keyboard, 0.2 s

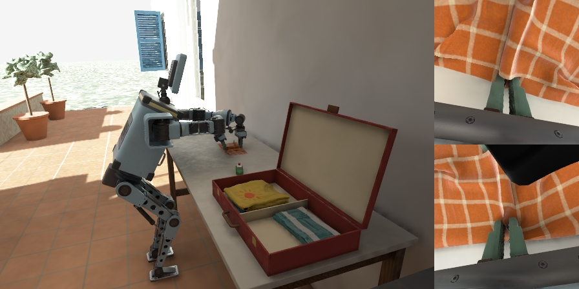R 38 663 1943, 34 93 12, 34 0 -94, 9. L 155 666 1978, 1 100 0, -32 0 95, 9. Base. Camera 1480, -1 31 95, 100 3 0

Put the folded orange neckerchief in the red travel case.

R> r1 x1 L> f1 x1
